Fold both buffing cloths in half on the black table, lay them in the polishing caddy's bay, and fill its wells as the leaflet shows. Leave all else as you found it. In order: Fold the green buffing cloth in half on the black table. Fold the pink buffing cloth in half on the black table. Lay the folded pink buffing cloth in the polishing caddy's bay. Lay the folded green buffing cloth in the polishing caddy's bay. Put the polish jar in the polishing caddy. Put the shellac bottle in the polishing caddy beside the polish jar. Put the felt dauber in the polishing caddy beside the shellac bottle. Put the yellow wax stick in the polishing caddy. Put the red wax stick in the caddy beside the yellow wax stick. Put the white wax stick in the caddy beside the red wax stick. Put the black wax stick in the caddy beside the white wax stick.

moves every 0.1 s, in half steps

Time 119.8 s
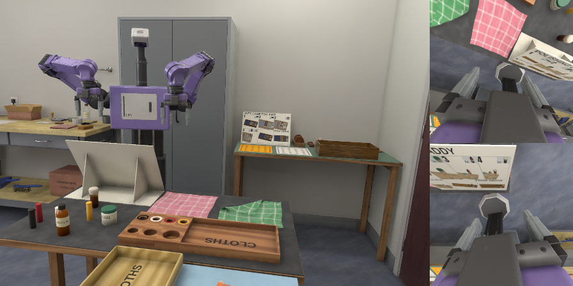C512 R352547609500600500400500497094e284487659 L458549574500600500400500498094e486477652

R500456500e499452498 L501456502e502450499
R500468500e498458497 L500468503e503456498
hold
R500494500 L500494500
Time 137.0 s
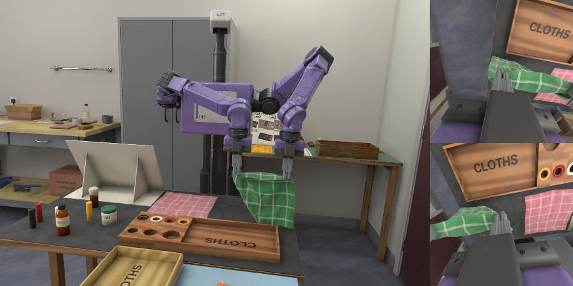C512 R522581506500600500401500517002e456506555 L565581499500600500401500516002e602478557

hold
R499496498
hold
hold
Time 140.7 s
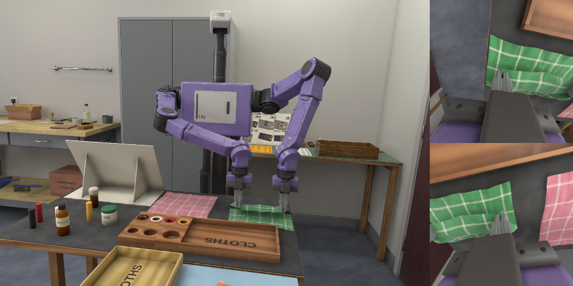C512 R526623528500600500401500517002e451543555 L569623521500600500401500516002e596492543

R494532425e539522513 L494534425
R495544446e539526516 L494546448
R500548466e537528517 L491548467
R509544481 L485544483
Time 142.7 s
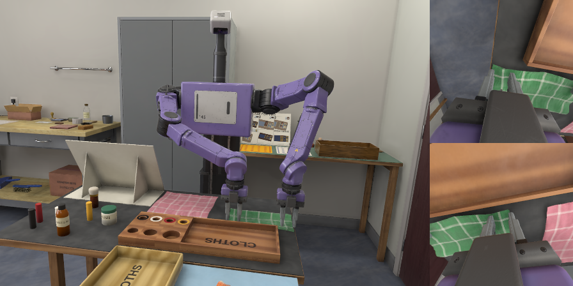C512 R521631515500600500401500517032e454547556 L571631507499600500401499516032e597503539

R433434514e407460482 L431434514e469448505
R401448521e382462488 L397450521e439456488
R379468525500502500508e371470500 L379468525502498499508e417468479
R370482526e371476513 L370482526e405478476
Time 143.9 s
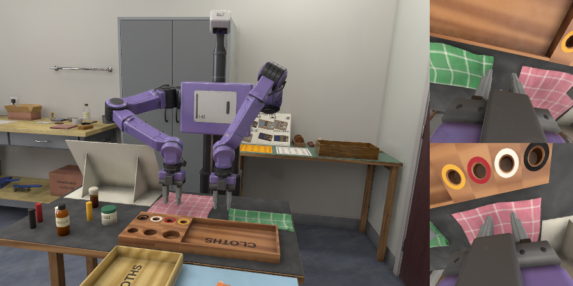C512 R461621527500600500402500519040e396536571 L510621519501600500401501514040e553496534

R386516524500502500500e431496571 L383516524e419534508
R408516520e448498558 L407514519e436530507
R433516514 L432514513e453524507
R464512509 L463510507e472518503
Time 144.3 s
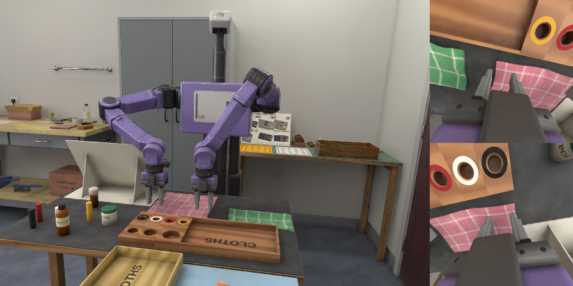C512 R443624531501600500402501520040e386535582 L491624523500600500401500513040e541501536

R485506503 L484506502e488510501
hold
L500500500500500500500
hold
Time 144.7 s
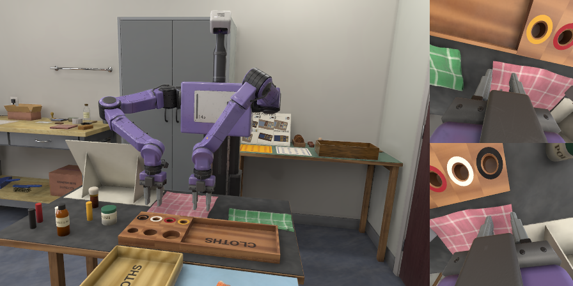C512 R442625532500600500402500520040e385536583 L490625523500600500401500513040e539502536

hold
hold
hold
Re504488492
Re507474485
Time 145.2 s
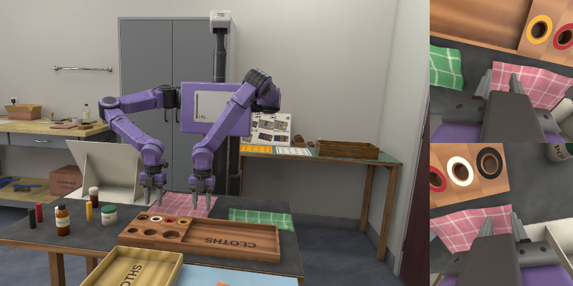C512 R442625532500600500402500520040e385535583 L490625523500600500401500513040e539502536

Re509466481
hold
hold
hold
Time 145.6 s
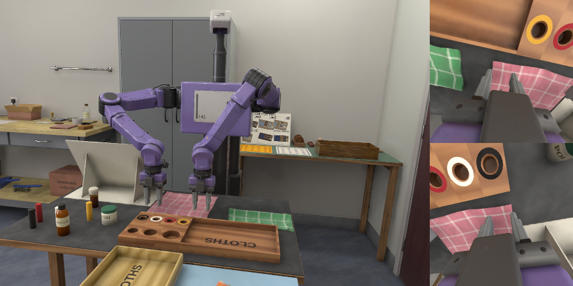C512 R442625532500600500402500520040e386531580 L490625523500600500401500513040e539502536

hold
R498514501500494500500 L499516498500502500500
R498530501500488500500 L498532497500506500500
R497544500500486500500 L496544498500508500500
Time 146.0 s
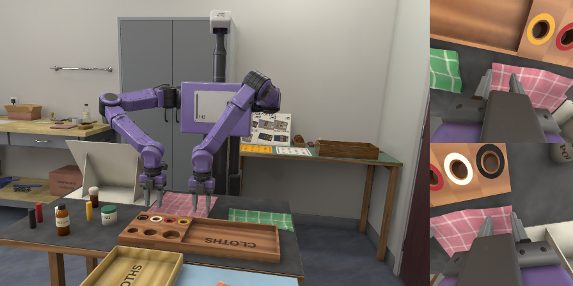C512 R442628532500600500401500516040e386532580 L490628523500600500401500515040e538504535

R497546500500486500500 L495546496500508500500
R497540500500490500500e508526497 L496540498
R498532501500492500500 L497532500
R498518501 L498518501
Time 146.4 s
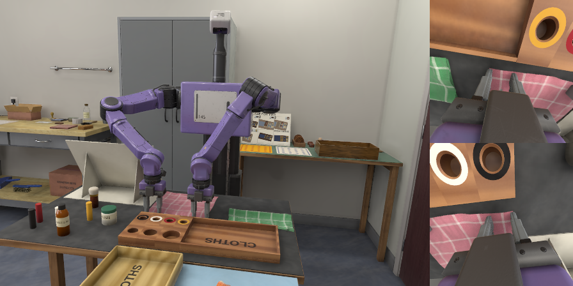C512 R442634532500600500400500509040e388536579 L489634522500600500402500518040e536511535

L500508500
hold
hold
hold
R500506500501500502490 L500508500500502500490
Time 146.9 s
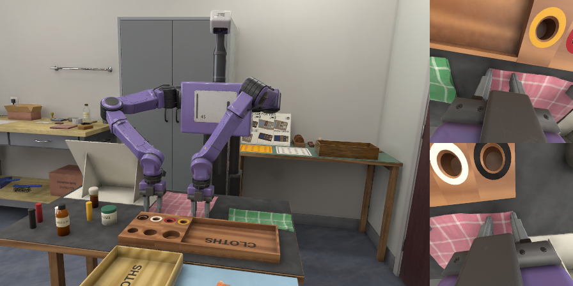C512 R442634532500600499400500509040e388536579 L490634522500600500402500518040e536511535

R500506500503500500490 L498508501500502500490
R503506500502500499490 L497508500500500500490
R503506500 L496508501500500500490
R504506499500502500490 L496508501500500500490
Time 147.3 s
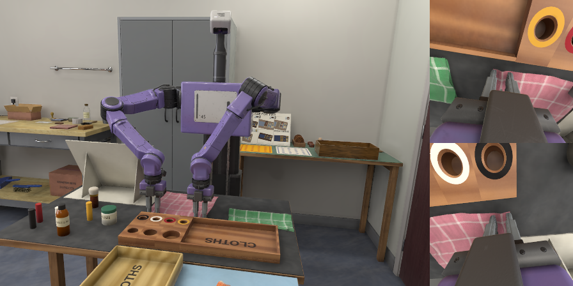C512 R442634532500600500400500509022e388536579 L489634522500600499402500519023e536511535

R504506499500502500492 L496508501502500499490
R506506498500500500490 L496508501502500499490
R504506499500500500492 L496508501
R502506499501500502494 L496508501500500500495
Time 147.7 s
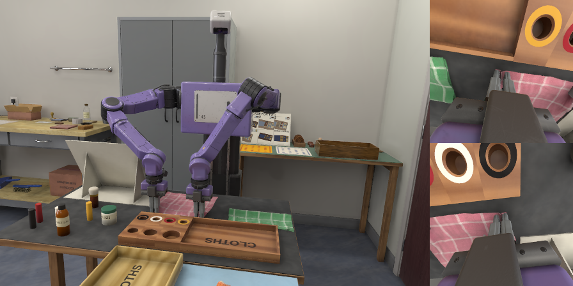C512 R443634532500600500400500509007e389536578 L488634522500600500402500519010e535511535

R500506500 L496508501500500500495
R499506498
R499502498 L500502500
R497498500 L500498500
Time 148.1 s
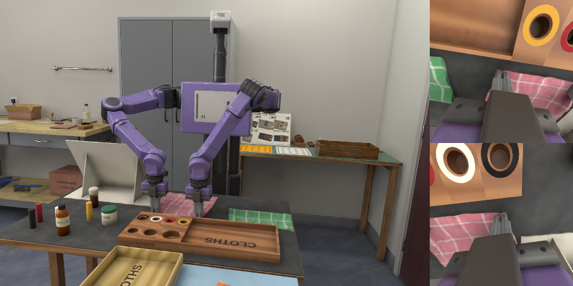C512 R444634532500600500400500509004e389536578 L487634523500600500402500518003e535511535

R497496500
R497496500500500500500 L502498499
hold
hold
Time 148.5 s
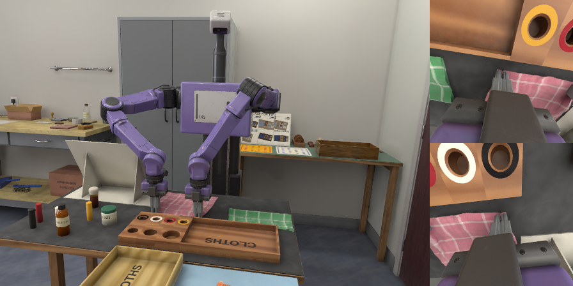C512 R444634532500600500400500509004e389536578 L487634523500600500402500518003e535511536

hold
hold
R499480498 L505478496
R502456496 L508456494e525468497
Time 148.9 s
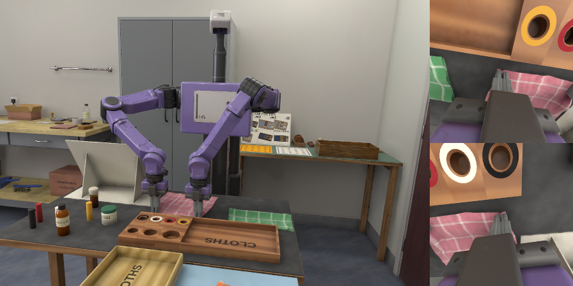C512 R444632531500600500400500509004e389535578 L487632522500600500402500518003e535510536

R514432485501502502500 L518430487
R524418475501504502500e504468489 L529418479
R536406464501506502500 L537406470500498500500
R540398460500506500495 L543398464
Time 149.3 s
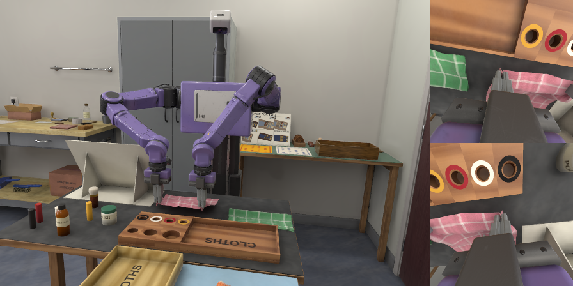C512 R449618527500600500401500512004e389530576 L492618519499600499402499518003e542501535

R542392459500506500500 L543392464e572434509
R539388462 L540388466502498499500e572438514
R533384468501504502500 L536386471e569442519
R530384470501504502500 L531386475e562444524
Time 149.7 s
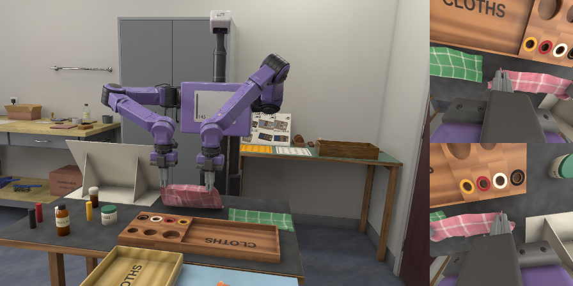C512 R455599520500600500401500514003e393521572 L498598513499600500401499517003e555489537

R525390474 L528392477e555450524
R522400476500504500500 L525400479e548458524
R517418483 L519420486e535468521
R511440487 L514440489e525478517
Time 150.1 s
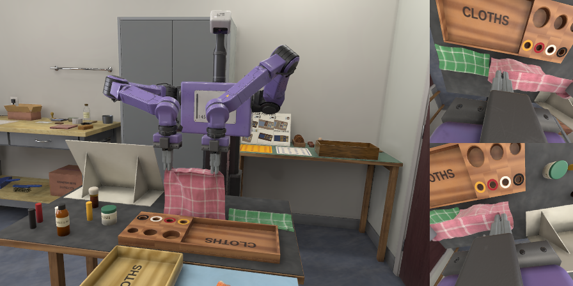C512 R459582517500600500401500516003e396512570 L502582509499600500401499517003e564481542

R505464494 L508466494e513488511
Le505494504
hold
hold
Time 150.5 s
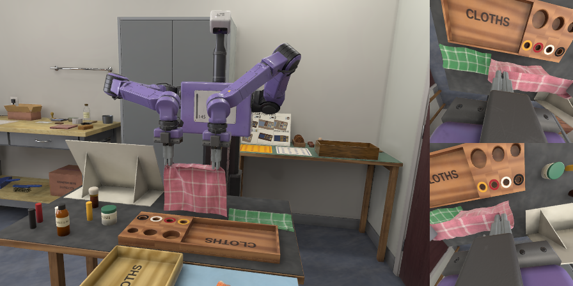C512 R460579516501600500401501516003e397510570 L503579509499600500401499517003e566479543

hold
R500500500
hold
hold
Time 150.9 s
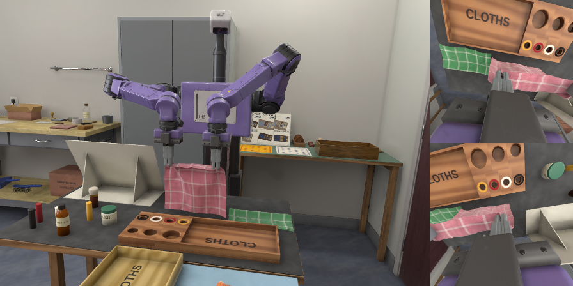C512 R460579516500600500401500516003e397510570 L503579509499600500401499517003e566479543

R502520516 L505518516
R505540534 L507540532
R508562554e484524509 L509562553
R509574566e483530510 L511574566
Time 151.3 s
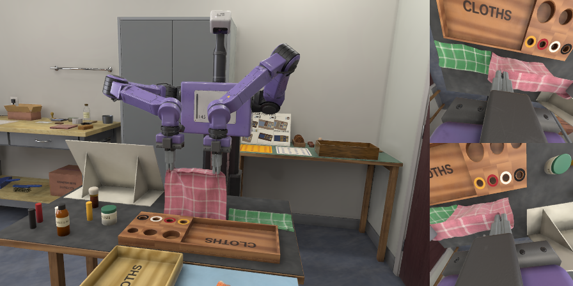C512 R461586522500600500401500516003e396511571 L504586515500600500401500517003e565480543

R511586579e484536509 L514586579
R513594585e486540508 L516594585
R514600589e489548506 L516600590
R515602588e492550503 L515602588e425516496
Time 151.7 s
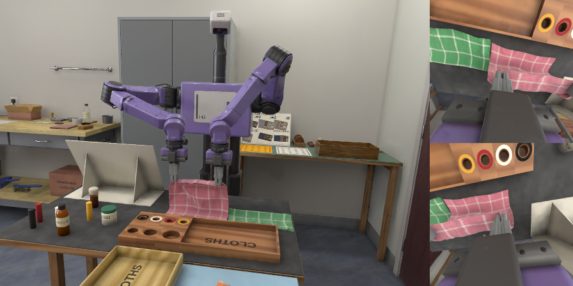C512 R463602536500600500401500516003e393518572 L506602529500600500401500517003e558481542

R513604578e497552500 L514604577e413526497
R509602563e503554498 L512604563e407538499
R506588542e506548495 L509588543e417540502
R503568528e508538497 L505568526e435534503
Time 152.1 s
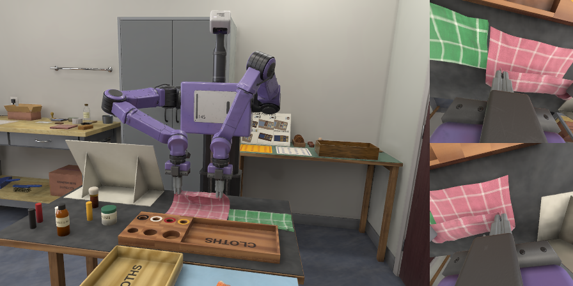C512 R465618546500600500401500516003e393527572 L508618539500600500401500517003e543486542

R501540514e506524498 L504540512e460522502
R500520507 L502520506e481512501
Le493504500
R500502500
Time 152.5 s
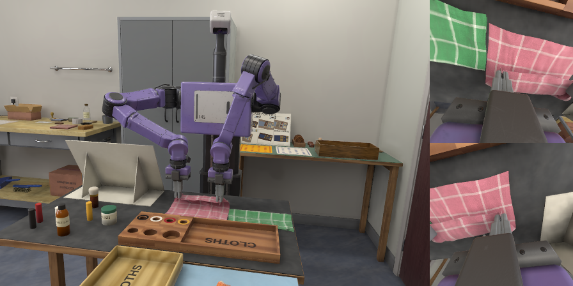C512 R465623548500600500401500516003e394530572 L508623540500600500401499517003e538489542

hold
hold
R497498480498502501500 L499500478
R495498459 L497500455
R493500436500504500500 L493502430500502500500
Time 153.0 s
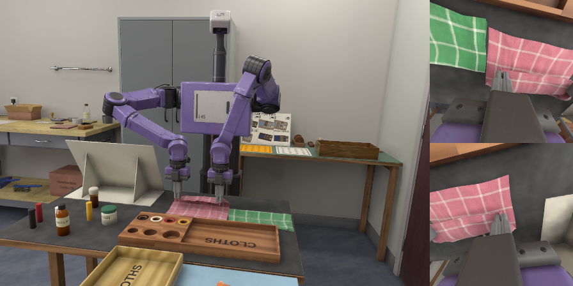C512 R465623546500600500401500517003e394530571 L508623539500600500401500517003e540490540

R493508426501504502500e517508485 L494508420500504500500e553540464
R491524430 L493524426e538550467
R491540444500502500500 L493538440e515556474
R497546462 L492546462499502498500e499554481
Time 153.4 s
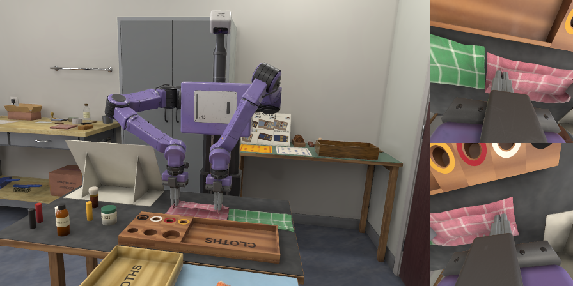C512 R463625534500600501402499519003e398533569 L506625526499600500402499518003e548499534

R501544474 L491544477
R509538486 L488538491
R512530493498500501510 L486530498498500501508
R506518498498500501509 L493518500
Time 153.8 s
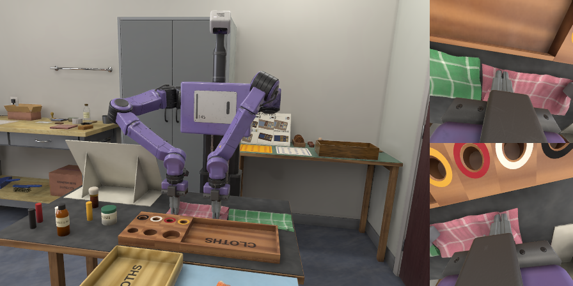C512 R464633530500600500402500519013e401537567 L504633522500600500402500519011e545506533

R496508501500500500506 L504508499500500500507
R488502504 L513502498
R484502505500500500507 L518502497500500500507
R482502503 L518502497
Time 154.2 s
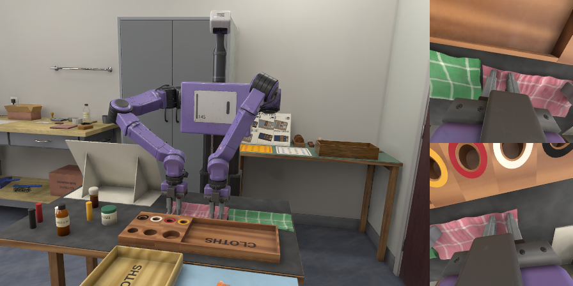C512 R463634530500600500402500519025e401537567 L506634522500600500402500519025e546506533

R482502503500500500507 L518502497500500500507
R482502503 L518502497
R482502503 L516502495
L512502496
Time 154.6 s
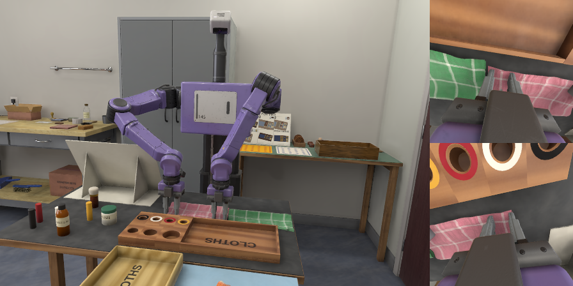C512 R460634530500600500402500519033e399536569 L508634521500600500402500519032e547505532

hold
L504502499
hold
hold
Re504490495
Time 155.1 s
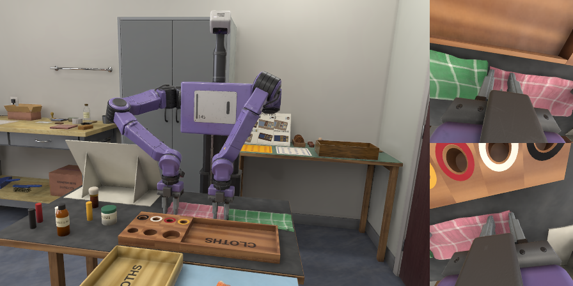C512 R459634531500600500402500519032e398536569 L509634521500600500402500519031e548505532

Re516466481
Re526442471
Re540432466
Re547428466 Le503502498
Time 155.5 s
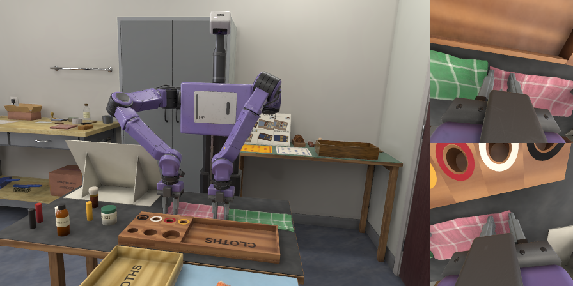C512 R459634531500600500402500519032e402528565 L509634521500600500402500519031e548505532

Re557426466
Re550438473
hold
hold
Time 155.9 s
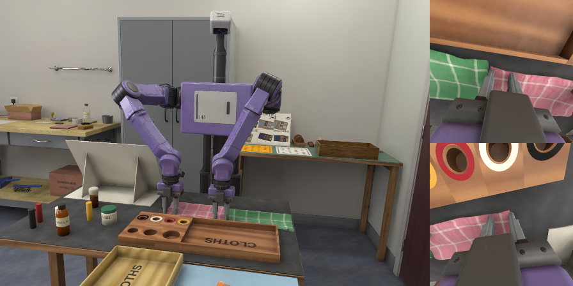C512 R459634531500600500402500519033e410518560 L509634521500600500402500519032e548506532

hold
hold
hold
R500476500 L500476500
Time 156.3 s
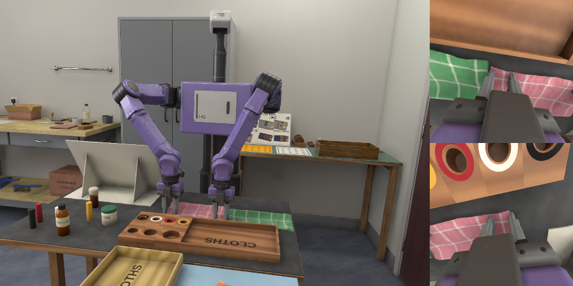C512 R459634531500600500402500519033e410517560 L509634521500600500402500519032e548506532

R501452502500496500500 L500452503500504500500
R503438508500486500500 L499438508499514498500
R507444517501472502500 L500444517499528498500
R508464521500462503500 L499464523500538497500
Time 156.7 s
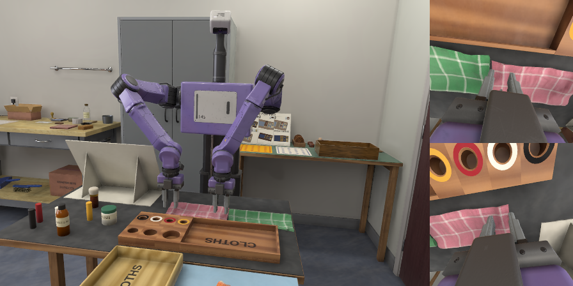C512 R459627531500600500401500514032e409511562 L509627522500600500403500524032e551498534

R509482523501456504506e495492504 L501482524500544497506e511488502
R510496520500454503500 L501496524500546497500e507498500
R509500523501454502500 L499500523499546498500e504500499
R509502523500454503500 L499500526499546498500
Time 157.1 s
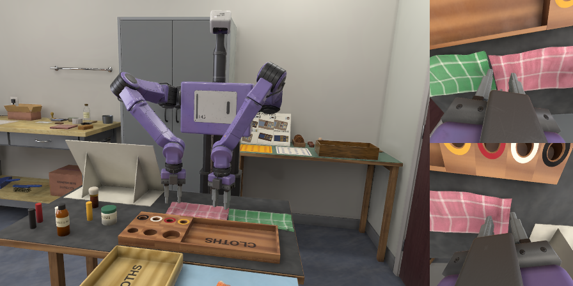C512 R461623536498600500401498484038e408510562 L509623526502600499414502551038e552497534

R509500523500456503500 L499498526499546498500
R509500523500456503500 L499500526498546497500
R509500523500454503500 L501500524498546497500
R509500523500454503500 L499500523499544498500
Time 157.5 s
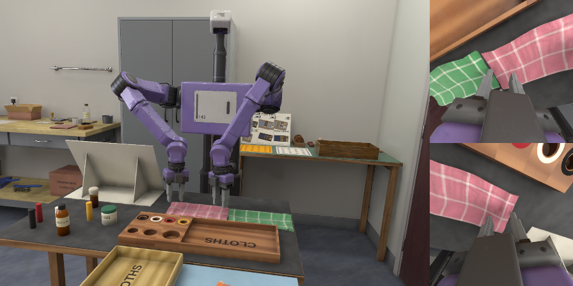C512 R463623539497600499408497462038e409510562 L509623530502600497429503571038e551496535

R509500523500454503500e502502499 L499500526499544498500e498500501
R511500522498454501500e500504500 L499500526497544500500e498500501
R512500523498454501500e502504499 L499502526497546500500
R512500523498454501500e502502499 L498500524497546500500
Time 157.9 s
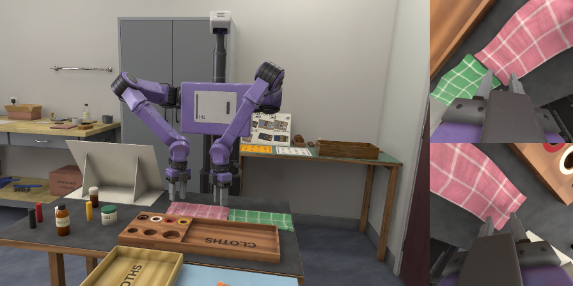C512 R464623543496600497422495437038e409510562 L509623534502600495451505587038e550496535

R511500524498456501500e502502499 L499500526499546498500
R509500523498456501500e502502499 L499500526499546498500
R509500523498454501500e502500499 L499500526497546500500
R511500522498454501500e502502499 L499500526497546500500
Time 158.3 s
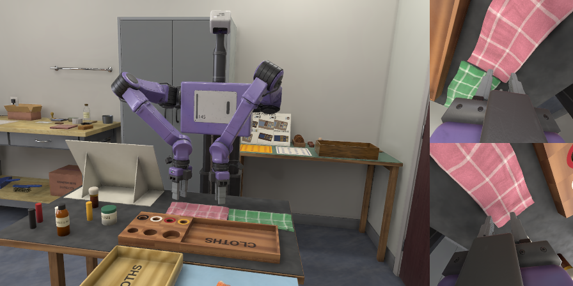C512 R466623547496600495445494416038e409510562 L509623539501600494481507598038e549495535

R511500522498454501500 L498500524497544500500
R511500522498456501500 L499500523497544500500
R510500520497460502500 L498500521497540500500
R507504517498468501500 L499504518497534500500
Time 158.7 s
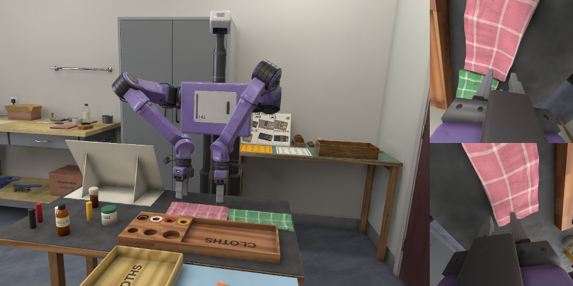C512 R468623551497600493470492405038e410510561 L509623543499600492508508599038e548495536

R506506511498476501500 L499506513498524501500
R503508508500486500500 L500506507500514500500
L501504504
hold
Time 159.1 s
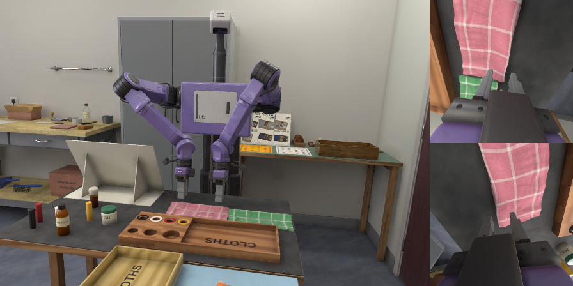C512 R469624553498600492481492402038e411510561 L508624545498600491519509598038e546495536

hold
L500500500
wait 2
R498514501 L498516501
R497530502 L497532502
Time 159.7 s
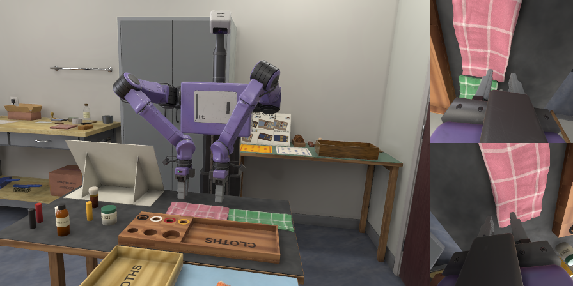C512 R469625553498600492481492402038e411511561 L508624545498600491519509598038e546496536

R498544504499498498500e500538493 L496544505e488544487
R497544502e501538494 L497544502
R497538502e502536496 L497538502
R498530501e500526497 L498530501
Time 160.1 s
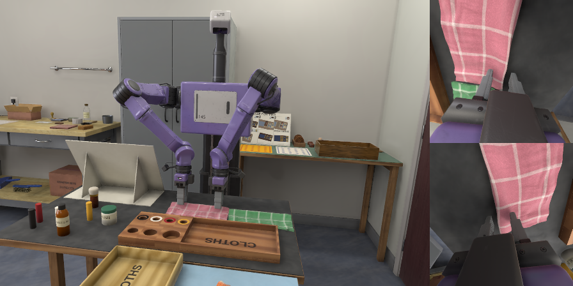C512 R469632553499600492481491402038e412517559 L508632546499600491519509598038e544503534

R500518503 L500518503
hold
L500506500
R500504500500500500493 L500506500500500500493
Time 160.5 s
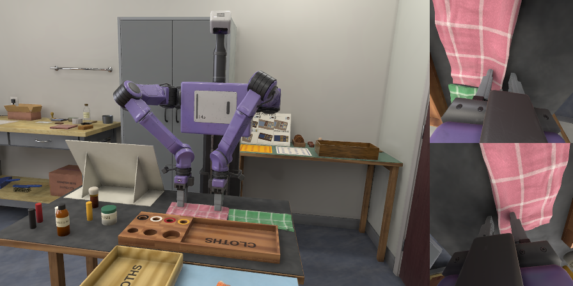C512 R469634553498600491481491402038e412519559 L508634546498600491519509598037e544505533

R499504498 L499506496
R498504491500500500492 L498504487498500501492
R498504487 L497504482
R497504485500500500492 L497504482498500501492
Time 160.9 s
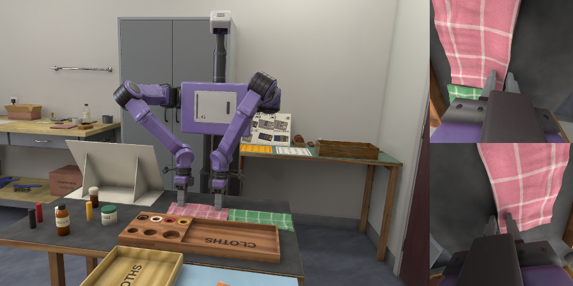C512 R469634554498600492481492402024e412519559 L508634546498600492519508598024e544505533

R497504482 L496504481
R497502485498500501492 L497504485497500500492
R497502482 L497504482
R497502485 L497504482498500501495
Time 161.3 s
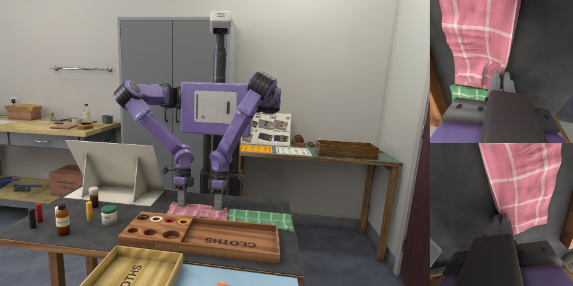C512 R468634552498600492481492402007e412518559 L507634545498600492519508598010e544505534

R498502487 L497504482500500500495
R498502487 L497504482
R497498490 L498502484
R497496492 L500500490
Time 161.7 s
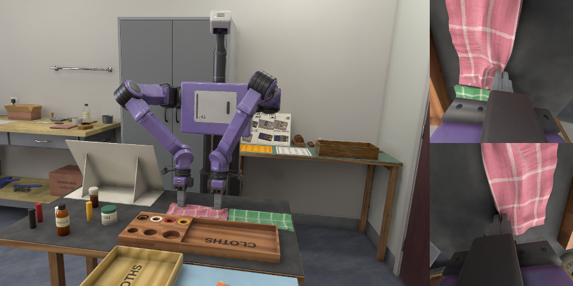C512 R468634550498600491482491402006e412518559 L507634542498600492519509598003e544505534

hold
R499496498500500500495 L503498498
hold
R500498500 L503500500
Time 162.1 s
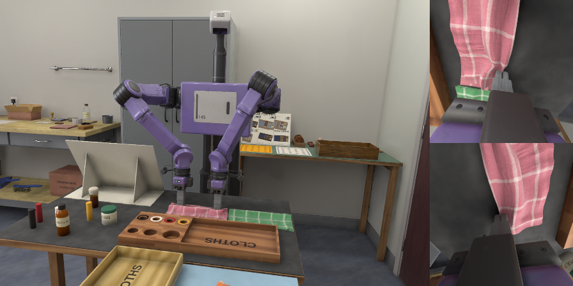C512 R468634549498600491481491402002e412517559 L507634542498600492519509598002e544504534

hold
hold
hold
R498478491 L500478490
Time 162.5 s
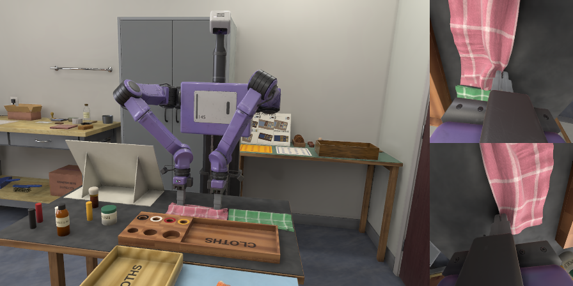C512 R468634549498600491482491402002e412517559 L507634542498600491519509598002e544504534

R496450478 L499450478
R494418462e480440520 L496418464e537434513
R493396453e474430529 L494396455e556428516
R491382447e473426535 L492382449e572430517
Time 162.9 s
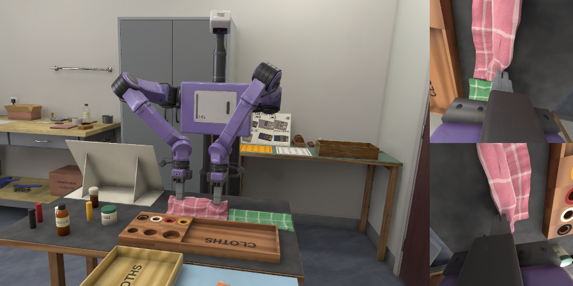C512 R467622544498600491482491402002e409508562 L506622536498600491519509598002e549495536

R493380443e477428537 L495380442e577438520
R501386430498500501500e489440528 L502386429497500500500e579450519
R512400415494500502500e505458514 L512400415494500502500e577464517
R527428395490500503500 L529428397490500503500e570482511
